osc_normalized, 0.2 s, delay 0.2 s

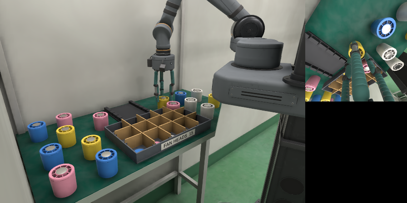R 429 -51 61, -1 0 -100, -36 -93 1, 56. Base. Camera 10 747 389, 48 -80 -36, -86 -51 -1

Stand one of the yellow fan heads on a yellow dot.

[-0.028, 0.012, 0.214, -0.001, 0.000, -0.028, 0.22, 0.000, 0.000, 0.000]
